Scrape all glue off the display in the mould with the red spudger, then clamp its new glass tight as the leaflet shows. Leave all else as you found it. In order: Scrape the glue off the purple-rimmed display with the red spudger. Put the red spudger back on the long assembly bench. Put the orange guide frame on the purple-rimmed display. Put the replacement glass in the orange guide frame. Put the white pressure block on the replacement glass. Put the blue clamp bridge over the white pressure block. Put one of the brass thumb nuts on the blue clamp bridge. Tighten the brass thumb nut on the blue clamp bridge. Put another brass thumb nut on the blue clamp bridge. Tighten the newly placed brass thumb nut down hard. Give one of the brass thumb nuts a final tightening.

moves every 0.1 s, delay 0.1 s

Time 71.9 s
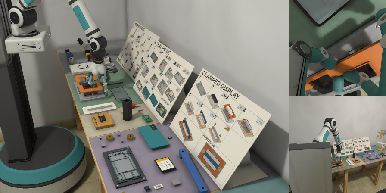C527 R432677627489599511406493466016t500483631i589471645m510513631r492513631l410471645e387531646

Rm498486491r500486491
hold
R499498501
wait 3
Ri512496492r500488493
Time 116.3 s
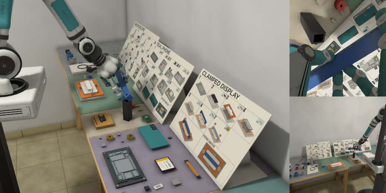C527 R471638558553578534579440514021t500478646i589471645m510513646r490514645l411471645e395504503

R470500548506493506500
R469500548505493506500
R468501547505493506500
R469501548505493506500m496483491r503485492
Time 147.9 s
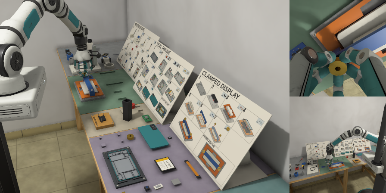C527 R410671655500600500405500470023t500481646i517494646m511517646r489517645l482494646e393551569

R500499499500551500500
R500499499500551500500
R501499499500551501500
R501499499500551501500m486477483r514477483
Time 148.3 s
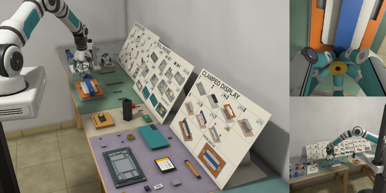C527 R410671655500600500411500546023t500481646i517494646m511517646r489517645l482494646e393551569

R501499499500551500500
R501499499500551500500
R501499499500551500500
R501499499501551500500
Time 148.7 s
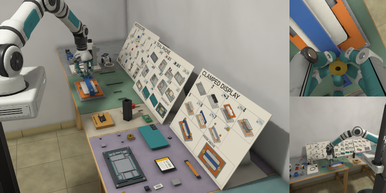C527 R409671655500600500470500596023t500481646i517494646m511517646r489517645l482494646e393551569

R501499499501551500500
R501499500500551500500
R502499500500551500500
R502499499501551500500r513476483
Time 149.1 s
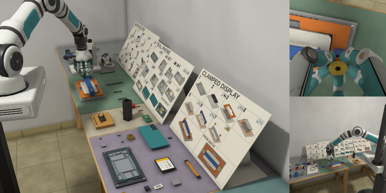C527 R409671655500600500547500588023t500481646i517494646m511516646r489517645l482494646e393551569

R502499499501551500500m486476482
R502499499500551500500
R502499499500551500500
R502499499501551500500
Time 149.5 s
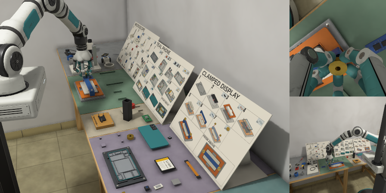C527 R409671655500600500596500529023t500481646i517494646m511516646r489516645l482494646e393551569

R502499499501551500500
R502499498500551500500
R502499498500551500500
R502500498500551500500
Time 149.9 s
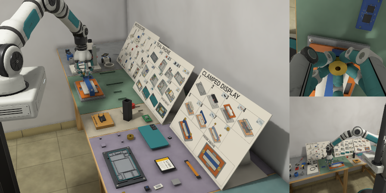C527 R409671655500600500588500453023t500481646i517494646m511516646r489516645l482494646e393551569

R502500498500551500500
R502499498500551500500
R502499498500545500500
R501499498500536500500m487476482r512476483l527509482
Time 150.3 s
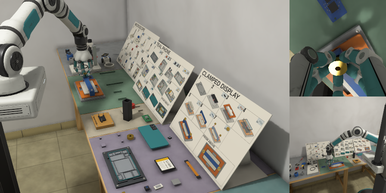C527 R409671655500600500530500405023t500481646i517494646m511516646r489516645l482494646e393551569

R501499498500523500500
R501499498500510500500
hold
hold
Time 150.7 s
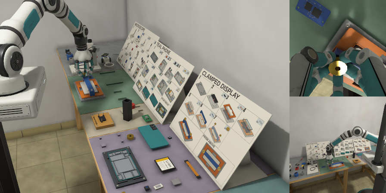C527 R409671655500600501501501400023t500481646i517494646m511516646r489516645l482494646e393551569

Rt500515492i480507488m491482489r509483489l520506488
Rt500505498i494502497m497494497r503495497l506502497
Rt500499500i501500500m500501500r500501500l499500500
hold
Rt500500499m500500499r500500499
Rt500500499i500500499m500500499r499500499l500500499
Rt500498499i502499499m502502499r498502499l498499499
Rt500495499i506498499m504505500r496505500l495499499
Rt500495500m504504501r497504501l495499500
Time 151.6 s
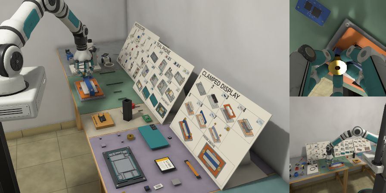C527 R409671655500600500502500400030t500477646i520493646m513519645r487519645l479493646e393551569

Rt500497500m502502501
R501501499500497500500i502500501r500500501
R501501499500486500500
R501500499500473500500
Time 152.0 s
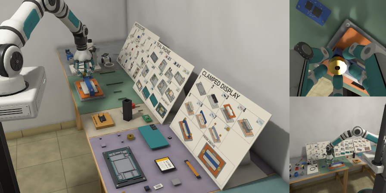C527 R409671655500600500506500400038t500473646i526492646m516522646r484522646l475492646e393551569

R501500499500461500500
R501500498500453501500
R501501498500450501500
R501500499500449500500
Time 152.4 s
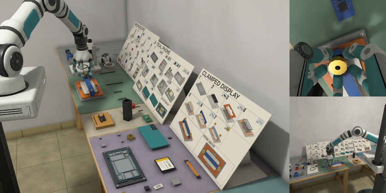C527 R409671655500600500564500423037t500473646i526492647m516522646r485522646l475492646e393551569

R501500499500449500500
R501500499500449500500
R501501499500449500500
R501500499500449500500
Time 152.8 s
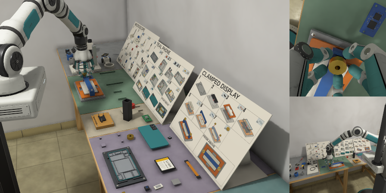C527 R409671655500600500600500491037t500473646i526492647m516522646r485522646l475492646e393551569

R501500498500449500500
R501500498500449501500
R501500499500450501500
R502501499500450500500
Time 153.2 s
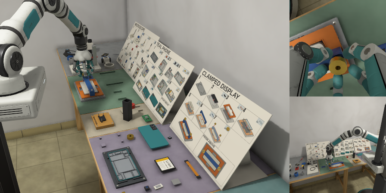C527 R409671655500600500577500564037t500473646i526492647m516522646r485522646l475492646e393551569

R501501499500449500500
R501500499500449500500
R501500498500449500500
R501500498500449500500
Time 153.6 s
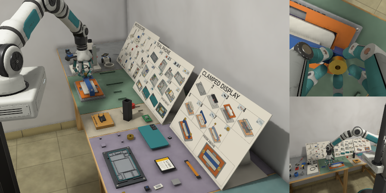C527 R410671655500600500509500600037t500473646i526492647m516522646r485522646l475492646e393551569

R501500499500449500500
R501500499500449500500
R501501499500449500500
R501500499500449500500
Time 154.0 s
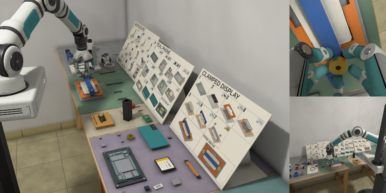C527 R410671655500600500435500576037t500473646i526492647m516522646r485522646l475492646e393551569

R501500499500449500500
R501500498500449501500
R501500498500449501500
R501500499501450500500
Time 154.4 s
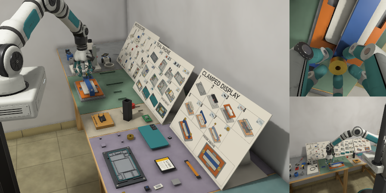C527 R410671655500600500400500508037t500473646i526492647m516522646r485522646l475492646e394551569

R501500499501450500500
R501501499500449500500
R501501499500449500500
R501500498500456500500
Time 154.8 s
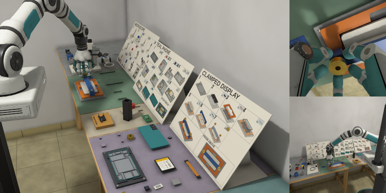C527 R410671655500600500424500435037t500473646i526492647m516522646r485522646l475492646e394551569

R501500498500466500500
R501500499500480500500
hold
hold
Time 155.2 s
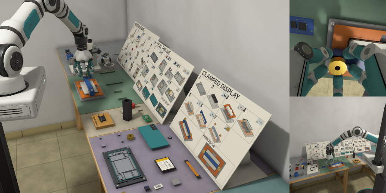C527 R410671655500600500458500409037t500473646i526492647m516522646r485522646l475492646e394552569

Ri499500500r500499500
Rt500504500i495501500m498497500r502496500l503501500
Rl504501500
Rt500504500i495502500m498497500r503496500
Rt500504500i495502499m497496500r503496500l504501500
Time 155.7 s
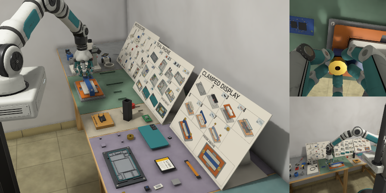C527 R410671655500600500458500409031t500477646i522493647m514520646r486519647l477493646e394552569

Rt500504500i495502499r503496500l504501500
Rt500504501i499500500m497496501r500500499
Rt500501500m500499500r501498499l501500500
Rt500506497i489504494m494492495r507490494l510503495
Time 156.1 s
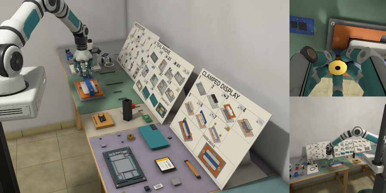C527 R410671655500600500457500410026t500480647i520493647m512517647r487518647l479493647e393551569

Rt500513492i478507487m488483487r514481488l520507488
Rt500520487i471509479m483476480r519475480l528509480
R501500498501510500500i472509481m483478481l527509481
R501500498501523500500i472508481
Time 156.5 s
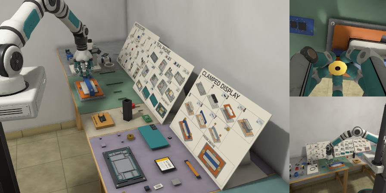C527 R409671655500600500455500410022t500482646i518495646m512515646r488515646l481494646e394552569

R501499499500536500500m483479482l526508482
R501499499500545500500r517477481
R501500499500549500500
R501500499500551500500
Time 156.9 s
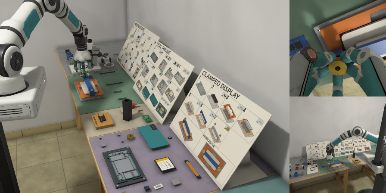C527 R409671655500600500413500450021t500482645i518495646m512515645r489516646l481494645e393551569

R501499499500551500500
R501499499500551500500m482480482
R501500499500551501500
R501500499501551500500
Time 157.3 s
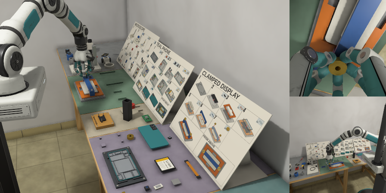C527 R409671655500600500404500526021t500482645i518495646m512515645r489515646l481494645e393551569

R501499499500551500500
R501499499500551500500
R501500499500551500500
R501500499500551500500
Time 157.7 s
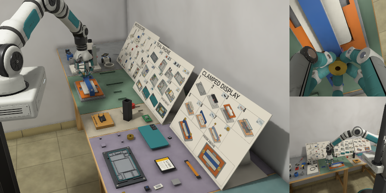C527 R409671655500600500451500587021t500482645i518495646m512515645r489515646l481494645e393551569

R501499499500551500500
R502500499500551500500m481480483l526508483
R502500499501551500500
R502499499501551500500
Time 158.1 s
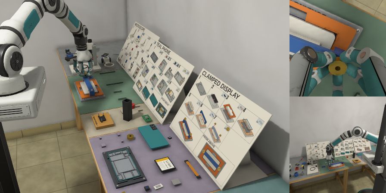C527 R409671655500600500527500596021t500482645i518495646m512515645r489515646l481494645e393552569

R502500499500551501500
R502500499500551501500
R502500499500551500500
R501500499500551500500i472507482m481481483r517478482
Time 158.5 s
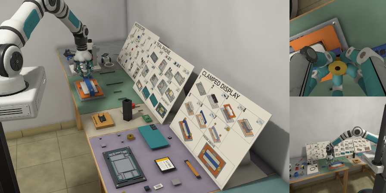C527 R409671655500600500587500549021t500481645i518495646m512515646r488515646l481494645e394552569

R501500498500551500500
R502500498500551500500
R502500498500551500500
R501500498500551500500
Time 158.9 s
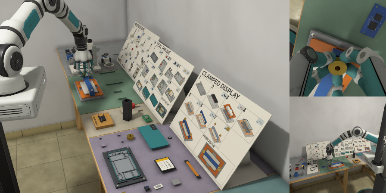C527 R409671655500600500596500473021t500481645i518494646m511515646r488515646l481494646e393552569

R501500498500551500500
R501500498500551500500
R501500498500551500500
R501500498500546500500
